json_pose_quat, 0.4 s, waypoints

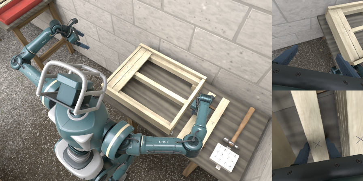R 509 -420 55, 1 0 -100, -2 -100 0, 46. L 420 390 302, 51 -28 -81, -49 -87 -1, 110. Base. Camera -117 -489 1287, 38 34 -86, 60 -79 -5
{"right": {"position": [0.509, -0.420, 0.055], "rotation": [0.002, -1.000, 0.011, -0.003], "gripper": 0.046}, "left": {"position": [0.420, 0.390, 0.302], "rotation": [0.074, 0.921, -0.244, 0.295], "gripper": 0.110}, "base": [0.000, 0.000, 0.000]}

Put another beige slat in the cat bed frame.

{"right": {"position": [0.508, -0.416, 0.141], "rotation": [0.003, -1.000, 0.011, -0.004], "gripper": 0.036}, "left": {"position": [0.420, 0.390, 0.303]}}
